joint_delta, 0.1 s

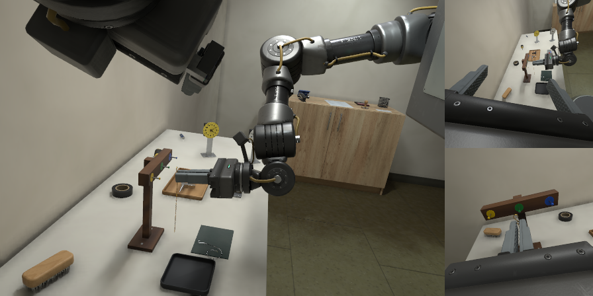R joints 78 -5 -131 91 -31 -94 -20, 599 10 986, 99 7 -15, 7 -100 1, 5. L joints 59 75 -39 98 -53 41 -143, 534 372 1272, 35 -87 -34, -88 -20 -42, 110. Torso joints 855. Camera 397 624 1285, 18 -93 -33, -97 -22 10

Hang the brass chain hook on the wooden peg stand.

R500500500500500500500501
